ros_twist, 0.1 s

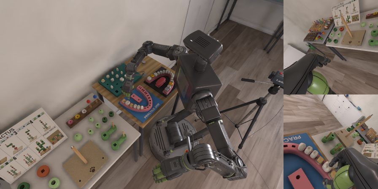R 427 -125 97, 0 2 -100, 47 88 1, 20, tips 15 23 125, 15 71 125, 6 44 73, -10 41 64, -21 39 59. L 334 486 327, 0 0 -100, -100 0 0, 96, tips 15 12 123, 21 -106 124, 4 -106 125, -13 -107 122, -28 -104 102. Base. Camera 487 647 1124, -12 -59 -80, -98 18 1

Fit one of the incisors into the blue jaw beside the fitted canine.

right_twist: {linear: {x: 0.151, y: -0.175, z: -0.001}, angular: {x: 0.01, y: 0.00, z: -0.47}}
right_gripper: {position: 0.019}
right_thumb: {thumb_x: 0.000, thumb_y: 0.000, thumb_z: 0.000}
right_index: {index_x: 0.000, index_y: 0.000, index_z: 0.000}
right_middle: {middle_x: 0.000, middle_y: 0.000, middle_z: 0.000}
right_ring: {ring_x: 0.000, ring_y: 0.000, ring_z: 0.000}
right_little: {little_x: 0.000, little_y: 0.000, little_z: 0.000}
left_twist: {linear: {x: 0.000, y: 0.000, z: 0.000}, angular: {x: 0.00, y: 0.00, z: 0.00}}
left_gripper: {position: 0.096}
left_thumb: {thumb_x: 0.000, thumb_y: 0.000, thumb_z: 0.000}
left_index: {index_x: 0.000, index_y: 0.000, index_z: 0.000}
left_middle: {middle_x: 0.000, middle_y: 0.000, middle_z: 0.000}
left_ring: {ring_x: 0.000, ring_y: 0.000, ring_z: 0.000}
left_little: {little_x: 0.000, little_y: 0.000, little_z: 0.000}
cmd_vel: {linear: {x: 0.000, y: 0.000}, angular: {z: 0.00}}
